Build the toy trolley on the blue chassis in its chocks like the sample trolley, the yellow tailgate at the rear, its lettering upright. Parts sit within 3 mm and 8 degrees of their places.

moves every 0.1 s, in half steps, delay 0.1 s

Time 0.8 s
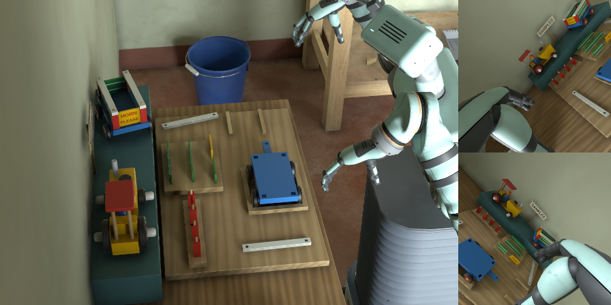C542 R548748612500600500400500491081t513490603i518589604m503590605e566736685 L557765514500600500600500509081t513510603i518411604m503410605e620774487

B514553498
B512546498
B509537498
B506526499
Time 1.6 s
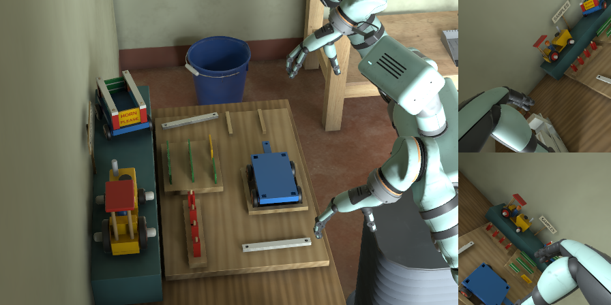C542 R544748585500600500400500492081t513490603i518589604m503590605e562736655 L552765487500600500600500508081t513510603i518411604m503410605e614774456

hold
hold
hold
hold
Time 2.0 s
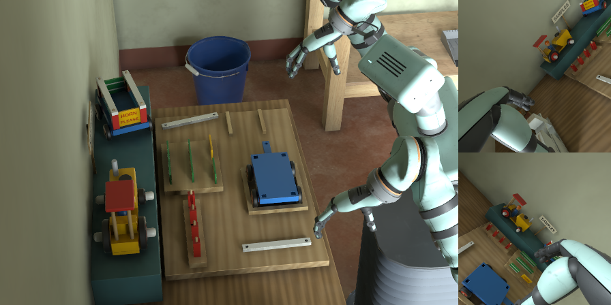C542 R543748584500600500400500492081t513490603i518589604m503590605e562736654 L552765486500600500600500508081t513510603i518411604m503410605e614775456

hold
hold
hold
hold
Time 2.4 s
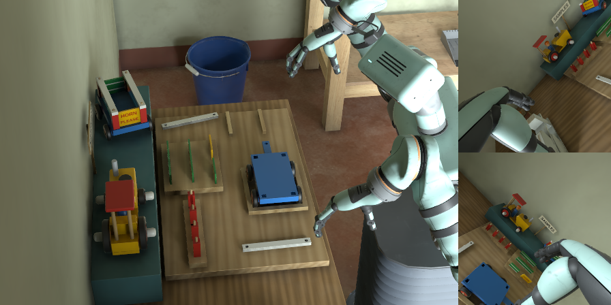C542 R544748585500600500400500492081t513490603i518589604m503590605e562736654 L552765487500600500600500508081t513510603i518411604m503410605e614774456

L500500500502498500500
L498502498504498499500
L495504497506496501500
L491508495508494501500
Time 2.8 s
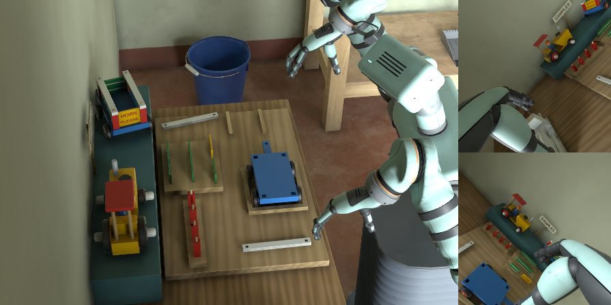C542 R544748585500600500400500492081t513490603i518589604m503590605e562736654 L551766486500600502600499510081t513510603i518411604m503410605e614775455

L487514494510494500500e493518493
L481518493512494500500e486522492
L475520496514494498500e485518494
L472522501516496497500e483520495
